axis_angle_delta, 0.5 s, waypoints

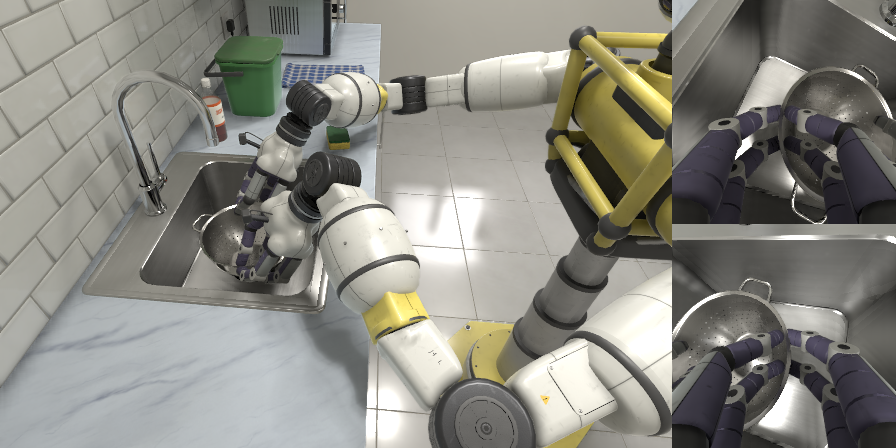R 938 -36 108, 49 26 -83, 22 -96 -17, 0, tips 29 -12 233, 29 10 234, -29 11 234, -29 -11 233. L 880 168 109, 56 -2 -83, 31 -93 22, 0, tips 29 12 233, 29 -10 233, -29 -10 233, -29 12 233. Camera 642 794 841, 5 -73 -68, -100 -8 1

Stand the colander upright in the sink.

right position: 0.0 0.0 0.0; rotation: 0.30 -0.41 -0.86 0.3; gripper: 2.3; thumb: 0.0 -1.2 0.0; index: 0.0 1.5 0.1; middle: 0.0 1.5 0.0; ring: 0.0 -1.3 0.1
left position: 0.0 0.0 0.0; rotation: 0.02 -0.88 0.48 0.3; gripper: 2.4; thumb: 0.0 1.2 0.0; index: 0.0 -1.6 0.1; middle: 0.0 -1.5 0.1; ring: 0.0 1.2 0.0
